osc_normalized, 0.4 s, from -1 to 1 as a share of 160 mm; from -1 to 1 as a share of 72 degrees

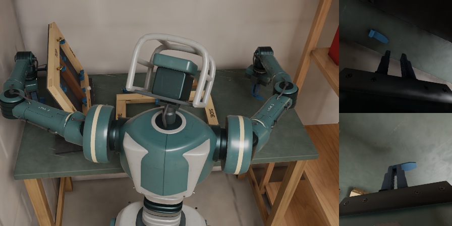R 607 -363 72, 0 0 -100, -58 -81 0, 8. L 435 599 74, 0 0 -100, -91 -42 0, 26. Base. Camera -766 -34 1149, 74 3 -67, 8 -100 4

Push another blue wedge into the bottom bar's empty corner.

[0.000, 0.000, 0.000, 0.000, 0.000, 0.000, 1.00, 0.232, 0.020, -0.098, 0.026, -0.092, -0.141, 0.53, 0.003, 0.001, 0.000]
